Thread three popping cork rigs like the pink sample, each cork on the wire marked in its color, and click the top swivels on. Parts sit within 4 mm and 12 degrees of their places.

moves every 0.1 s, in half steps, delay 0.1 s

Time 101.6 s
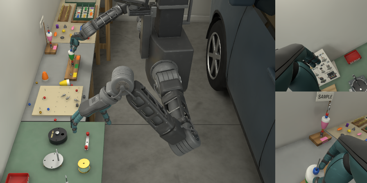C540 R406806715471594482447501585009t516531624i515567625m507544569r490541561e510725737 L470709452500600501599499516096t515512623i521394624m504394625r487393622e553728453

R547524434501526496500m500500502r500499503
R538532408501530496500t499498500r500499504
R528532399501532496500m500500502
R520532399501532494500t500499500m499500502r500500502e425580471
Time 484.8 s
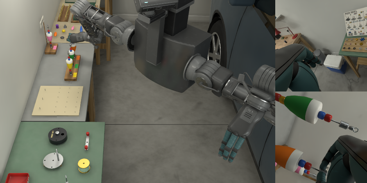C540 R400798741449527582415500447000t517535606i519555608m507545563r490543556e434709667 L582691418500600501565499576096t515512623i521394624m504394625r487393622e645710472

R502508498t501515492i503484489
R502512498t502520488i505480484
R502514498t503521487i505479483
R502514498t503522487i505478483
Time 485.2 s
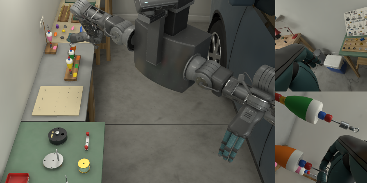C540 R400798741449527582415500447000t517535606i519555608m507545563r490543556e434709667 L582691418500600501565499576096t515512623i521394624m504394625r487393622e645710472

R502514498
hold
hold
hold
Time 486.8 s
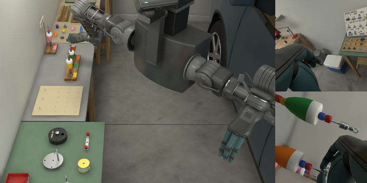C540 R400798740449528582415500447006t516531606i518560609m507545563r490543556e434709667 L583691418500600501565499576096t515512623i521394624m504394625r487393622e645710472

Rt501498500i499505499m500500506r500498507
Rm500500506r500499505
Rt501501499i500499500r500500504
Rm499499504
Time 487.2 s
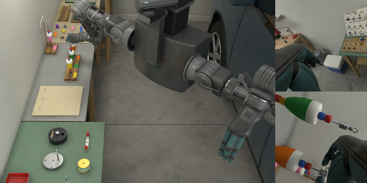C540 R400798740449528582415500447014t517527607i517567608m507544572r490540564e434708667 L583691418500600501565499576096t515512623i521394624m504394625r487393622e645710472

hold
hold
R503500495
R511498492
R525492491
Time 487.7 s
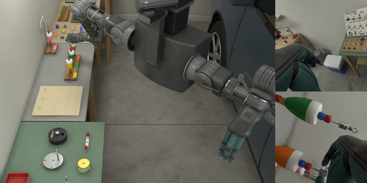C540 R400798740449527582415500447013t517527606i517567608m506543574r490540566e434708667 L583691418500600501565499576096t515512623i521394624m504394625r487393622e645710472

R540488497
R563482519
R578478534
R569468508
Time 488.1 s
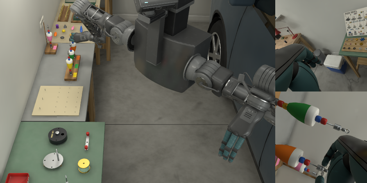C540 R408796740449528582415500447013t517527606i517567608m506543574r490540566e434708667 L582691418500600501565499576096t515512623i521394624m504394625r487393622e645710472

R542460466
R499450439
R468444435e496404478
R457448453e498420478
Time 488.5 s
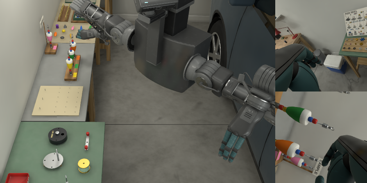C540 R417788736449528582415500447013t517527606i517567608m506543574r490540566e434701666 L583691418500600501565499576096t515512623i521394624m504394625r487393622e645710472

R463462476e501444484
R480482493
R492492499
hold
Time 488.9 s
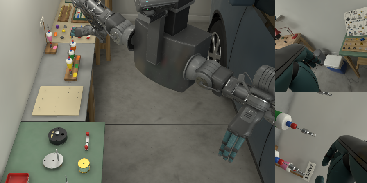C540 R410779730449527582415500447013t517527606i517567608m506543574r490540566e434688663 L583691418500600501565499576096t515512623i521394624m504394625r487393622e645710473

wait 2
R498500498
R497502496 B500500498
R495500493500498500500 B499499497
R492500491 B499499496
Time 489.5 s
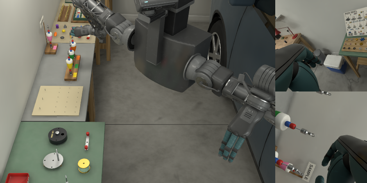C540 R410779730449527582415500447013t517527606i517567608m506543574r490540566e434688663 L582691418500600501566499576096t515512623i521394624m504394625r487393622e645710472

R490498490500498500500 B499499496
R487500486500498500500 B499499495
R487502484500498500500 B499499494
R485500484500496500500 B499499492
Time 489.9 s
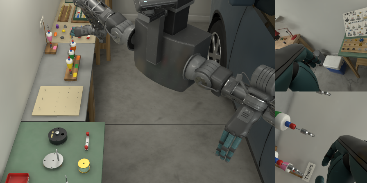C540 R410779729449528581415500447013t517527606i517567608m506543574r490540566e435687665 L580691418500600501566499575096t515512623i521394624m504394625r487393622e643710472

R482500481500496500500 B499499491
R481500477500496500500 B498498490
R479500475500496500500 B498498490
R477500474500496500500 B498498489
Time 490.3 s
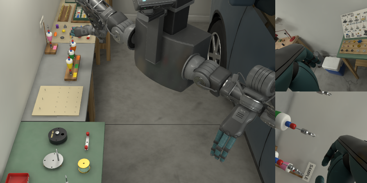C540 R410779730449527582415500447013t517527606i517567608m506543574r490540566e437685667 L576691418500600501568499573096t515512623i521394624m504394625r487393622e640710470

R474500470500494500500 B498498488
R473502466500494500500 B497497487
R471500467500494500500 B497497486
R469500465500494500500 B497497485
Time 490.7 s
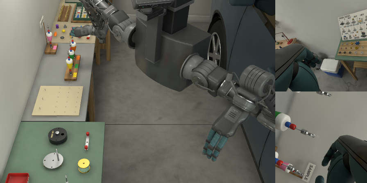C540 R410779729449527581415500447013t517527606i517567608m506543574r490540566e441682672 L571691418500600501571499571096t515512623i521394624m504394625r487393622e637710468

R468500461500494500500 B497497484
R466500460500492500500 B497497483
R466500458500492500500 B497497482
R463500456500492500500 B497496482
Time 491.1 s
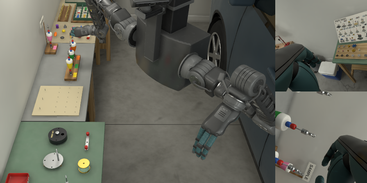C540 R410779730449527582415501447013t517527606i517567608m506543574r490540566e445679677 L563691419500600501574499567096t515512623i521394624m504394625r487393622e631710466

R463500454500492500500 B497496481
R461500454498492500500 B497496480
R463502452498492500500 B497496480
R458500449500492500500 B496495479
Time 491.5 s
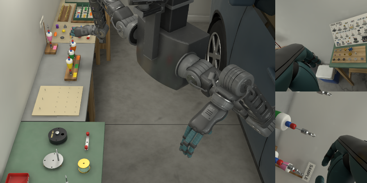C540 R410779730449527582415500447013t517527606i517567608m506543574r490540566e451677683 L554691420500600501578499563096t515512623i521394624m504394625r487393622e625710463

R458500447500492500500 B496495479
R458500447500490500500 B496495478
R455500445500490500500 B497495477
R457500443500490500500 B497494476
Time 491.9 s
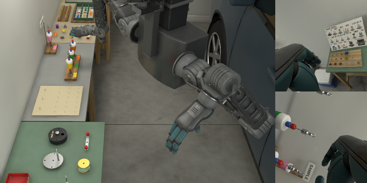C540 R410779730449527582415500447013t517527606i517567608m506543574r490540566e458675691 L544691423500600501581499558096t515512623i521394624m504394625r487393622e617710461

R455500441500490500500 B496494476
R456502441500490500500e493500495 B496494476
R456502441500490500500 B497494476
R452500440500490500500 B497494475
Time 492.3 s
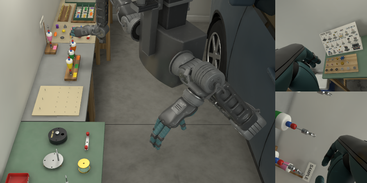C540 R410779730449527582415500447013t517527606i517567608m506543574r490540566e465675699 L533691426500600501585499552096t515512623i521394624m504394625r487393622e608710459

R452500440498490500500 B496494475
R454500437498488500500 B496494475
R453500435500488500500 B497493474
R453500435500490500500 B497493474
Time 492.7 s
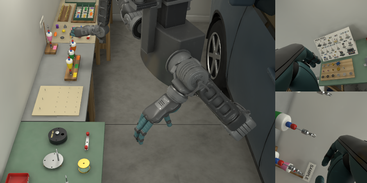C540 R410779730449527581415500447013t517527606i517567608m506543574r490540566e472676708 L521691430500600501589499546096t515512623i521394624m504394625r487393622e599710458

R452500438500490500500 B497493474
R454502437500488500500 B497493474
R451500434500488500500e490514502 B497493473
R453498435500490500500 B497493474
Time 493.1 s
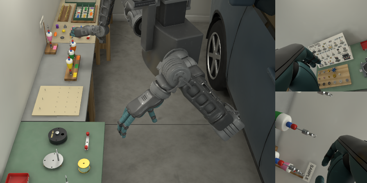C540 R410780730449527582415500447013t517527606i517567608m506543574r490540566e480679717 L508691436500600501592499539096t515512623i521394624m504394625r487393622e588710458

R455502435500490500500 B498493474
R453500435498488500500 B498493474
R455500435498488500500 B498493473
R456500437500488500500 B498493474
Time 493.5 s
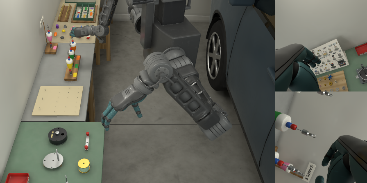C540 R410779729449527582415500447013t517527606i517567608m506543574r490540566e488683726 L496691442500600501595499532096t515512623i521394624m504394625r487393622e577710458

R456502437500490500500 B498493474
R456500437500490500500 B498493474
R458500437500490500500 B498493474
R456500439500488500500 B498493475
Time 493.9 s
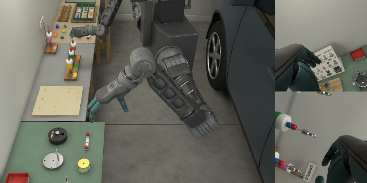C540 R410780730449527582415500447013t517527606i517567608m506543574r490540566e497690735 L484691449501600501597499525096t515512623i521394624m504394625r487393622e566710459

R458500441500488500500 B499493475
R460500440500490500500 B499493475
R460500440500490500500 B499493476
R463502442500490500500 B499493477
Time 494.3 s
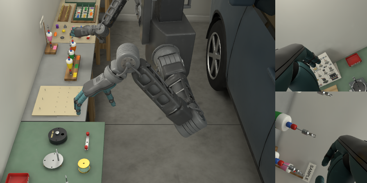C540 R410779730449527582415500447013t517527606i517567608m506543574r490540566e506700742 L473691457501600501598499518096t515512623i521394624m504394625r487393622e556710461

R461500444500490500500 B499494477
R462500446500490500500 B499494477
R464500448500490500500 B500494477
R466500449500492500500 B500494478
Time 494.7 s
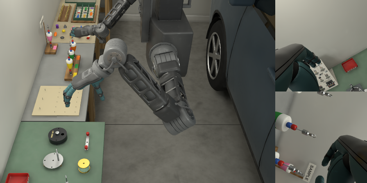C540 R410779730449527582415501447013t517527606i517567608m506543574r490540566e514711748 L463691465501600501599499511096t515512623i521394624m504394625r487393622e546710463

R466498449498492500500 B499494479
R468500449498492500500 B499494480
R469500453500492502500 B500494480
R467500455500492502500e494556487 B500495481
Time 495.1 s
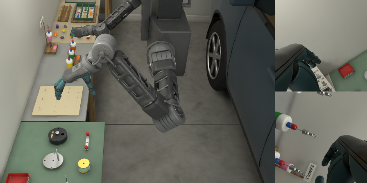C540 R411779730449528582415500447013t517527606i517567608m506543574r490540566e521723751 L455691473501600500600499505096t515512623i521394624m504394625r487393622e537710466

R472502456500492500500e491552485 B500495482
R476502458500492500500e489546486 B500496483
R472498460500492500500 B500496483
R475498462500494500500 B500496484
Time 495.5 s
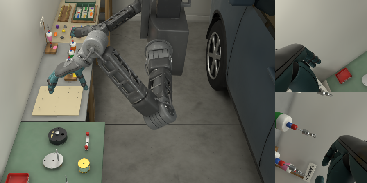C540 R410779730449527582415500447013t517527606i517567608m506543574r490540566e526734751 L447691480501600500600499499096t515512623i521394624m504394625r487393622e529710468

R477500464500494500500 B501496485
R478500468500494500500 B501496486
R478500469500494500500 B500496486
R482500471500494500500 B500497487
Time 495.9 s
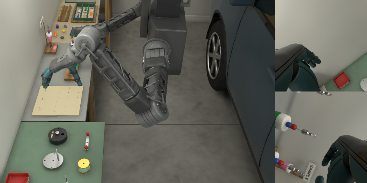C540 R410779730449527582415500447013t517527606i517567608m506543574r490540566e529741751 L441691486501600500600499495096t515512623i521394624m504394625r487393622e523710471

R483500473 B500497488
R481500475500496500500 B500497490
R485502476500496500500 B501497491
R488500480500496500500 B501498491
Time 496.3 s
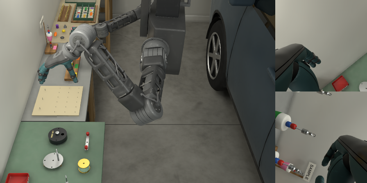C540 R410779730449527582415500447013t517527606i517567608m506543574r490540566e531746750 L437691491501600500600499491096t515512623i521394624m504394625r487393622e518710473

R487498482500496500500 B500498492
R491500483 B500499493
R492502487500498500500 B500499494
R492500487 B500499495
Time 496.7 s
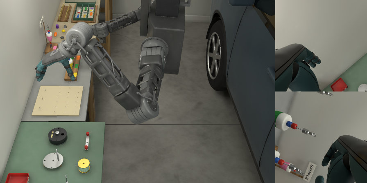C540 R410779730449527582415501447013t517527606i517567608m506543574r490540566e532749749 L434691495501600500599499489096t515512623i521394624m504394625r487393622e514710474

R497500492500498500500 B500499497
R497498494 B500499498
R497500496
hold
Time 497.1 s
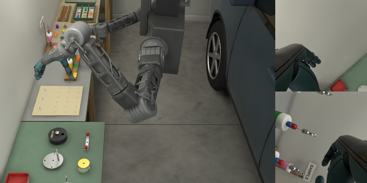C540 R410779730449527582415500447013t517527606i517567608m506543574r490540566e532750749 L433691496501600500599499488096t515512623i521394624m504394625r487393622e513710475

hold
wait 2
R498500500498500500500
R496498501496500501500
R494498503490502502500
